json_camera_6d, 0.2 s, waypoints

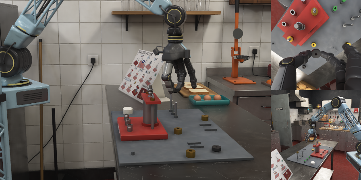R 158 -12 1403, 2 98 20, 65 -16 75, 25, tips 0 -25 175, 30 94 176, 0 23 177, -30 96 176. Base. Camera 465, 0 -98 -20
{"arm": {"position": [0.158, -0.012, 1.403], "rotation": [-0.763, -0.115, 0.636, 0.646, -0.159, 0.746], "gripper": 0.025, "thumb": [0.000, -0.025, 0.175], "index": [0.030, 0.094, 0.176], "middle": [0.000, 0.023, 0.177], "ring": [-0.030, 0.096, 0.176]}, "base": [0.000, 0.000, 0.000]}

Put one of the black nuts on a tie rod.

{"arm": {"position": [0.122, -0.046, 1.423], "rotation": [-0.678, -0.140, 0.721, 0.735, -0.139, 0.664], "gripper": 0.010, "thumb": [0.000, -0.006, 0.168], "index": [0.030, 0.094, 0.177], "middle": [0.000, -0.005, 0.165], "ring": [-0.030, 0.095, 0.176]}, "base": [0.000, 0.000, 0.000]}
